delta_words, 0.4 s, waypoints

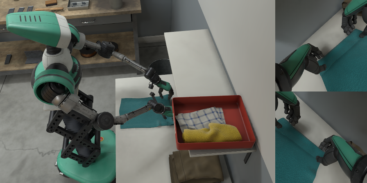R 123 1416 1043, 0 100 7, 97 -2 24, 30, tips 15 25 124, 21 69 125, 4 69 125, -13 70 122, -27 72 109. L 113 1413 1210, 1 100 -9, -99 2 14, 29, tips 15 -25 124, 21 -69 126, 4 -69 126, -13 -69 122, -28 -72 109. Base. Camera 2241, -4 74 67, 100 6 0

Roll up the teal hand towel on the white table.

R right 0 open 1t500500500i500500500r500500500l500500500 L right 0 tipaway 0 open 1t500500500m500501499l500500500 B518500500
